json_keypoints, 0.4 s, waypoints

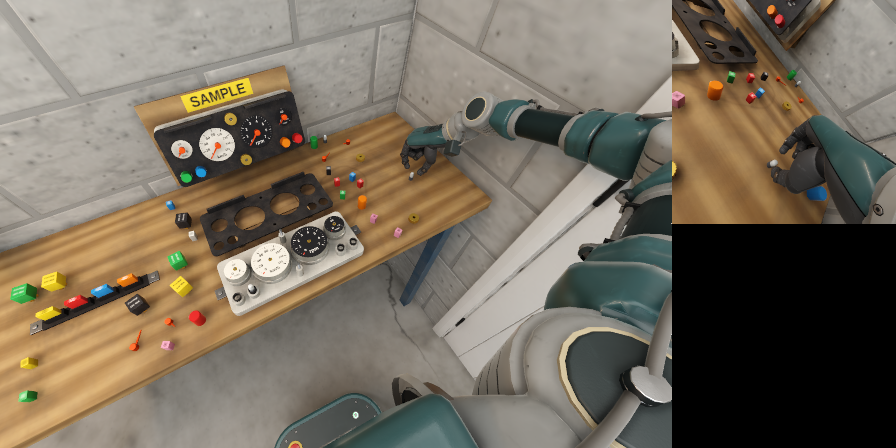R 539 -462 46, 1 1 -100, 88 47 1, 11, tips 15 28 125, 15 65 125, 7 44 75, -10 40 66, -21 39 59. Base. Camera 118 -37 599, 52 -24 -82, -43 -90 0
{"arm": {"points": [538.3, -462.8, 166.3, 525.2, -469.0, 46.2, 552.8, -454.2, 46.5], "thumb": [15.0, 28.3, 124.6], "index": [15.5, 65.2, 125.1], "middle": [6.6, 44.1, 74.6], "ring": [-9.9, 39.8, 65.8], "little": [-21.3, 39.5, 59.1]}, "base": [0.0, 0.0, 0.000]}

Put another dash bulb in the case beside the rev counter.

{"arm": {"points": [540.8, -461.9, 144.9, 526.4, -469.9, 25.0, 554.3, -454.7, 24.9], "thumb": [14.8, 28.4, 124.7], "index": [15.3, 66.0, 125.4], "middle": [6.6, 44.0, 74.1], "ring": [-9.9, 40.0, 66.0], "little": [-21.1, 39.5, 59.2]}}
